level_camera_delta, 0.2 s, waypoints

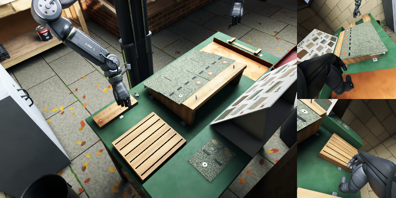R -152 703 572, 2 100 -4, 42 -5 -91, 15, tips 14 20 90, 14 59 92, 5 36 62, -8 34 56, -18 33 50. L 405 604 1013, 0 100 0, 33 0 94, 8, tips 14 -25 90, 15 -54 92, 5 -36 62, -9 -34 55, -18 -33 50. Base. Camera 1625, -6 76 65, 100 8 0

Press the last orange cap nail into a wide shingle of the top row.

R435507480503518502501t500500500i500500500m500500500r500500499l501500500 L500500500t500500500i501500500m500500500r500499500l500500500 B500500500
